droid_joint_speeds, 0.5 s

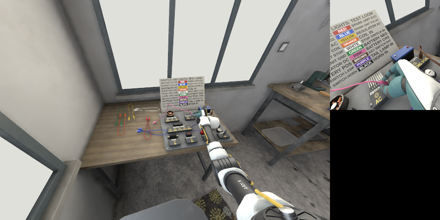R joints 32 22 58 32 -28 55, 672 -412 62, 66 50 -56, 59 -80 -2, 1, tips 12 36 124, 16 58 125, 6 45 63, -10 43 56, -22 42 51. Torso joints 372. Base. Camera 77 -10 666, 74 -20 -64, -25 -97 1

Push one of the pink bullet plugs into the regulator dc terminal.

[0.00, 0.00, 0.00, 0.00, 0.00, 0.00, 1.00, 0.001, 0.019, -0.009, 0.004, -0.020, -0.008, 0.000, 0.000, 0.000, 0.000, 0.000, 0.000, 0.000, 0.000, 0.000, 0.000, 0.000, 0.000, 0.000]
